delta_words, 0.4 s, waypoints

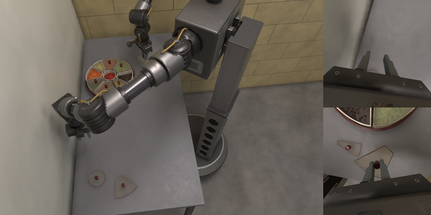R -108 1137 1105, 0 100 0, -58 0 81, 16. L -388 1140 566, -1 100 0, 96 1 28, 38. Base. Camera 1257, 0 84 54, 100 0 0

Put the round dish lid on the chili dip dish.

R left 11 away 1 cw 8 close 16 L right 0 B500500500
